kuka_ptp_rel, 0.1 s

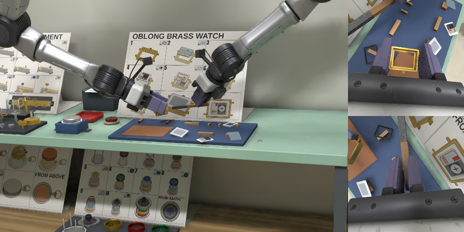R joints 58 32 -127 105 162 30 83, 336 -62 937, 31 60 -74, 89 -46 -1, 11. L joints 22 40 -90 102 135 8 73, 267 34 932, 29 -83 -48, -94 -33 0, 45. Torso joints 613. Base. Camera -1285 -562 1331, 91 33 -25, 33 -94 -5

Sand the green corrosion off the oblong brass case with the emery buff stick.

R: PTP_REL {A1 0.17, A2 0.02, A3 -0.06, A4 0.20, A5 0.14, A6 0.09, A7 -0.05}
R: GRIP(0.0)
L: PTP_REL {A1 -3.20, A2 -0.61, A3 2.90, A4 0.55, A5 -1.78, A6 2.91, A7 1.07}
L: GRIP(35.0)
SET_torso({t1 -1.2})
